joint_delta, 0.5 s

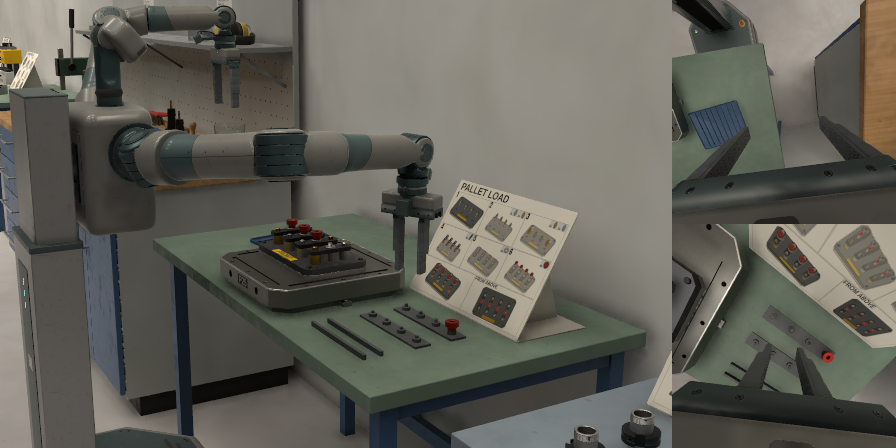R joints 118 73 -122 90 -82 85 -14, 547 -588 130, -1 1 -100, 47 -88 -1, 44. L joints -22 132 29 89 128 -91 18, 540 467 394, 0 0 -100, 0 100 0, 128. Torso joints 625. Base. Camera -513 -2217 703, 46 86 -24, 88 -47 0

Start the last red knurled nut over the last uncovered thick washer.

R424466500285530458066500 B500500500
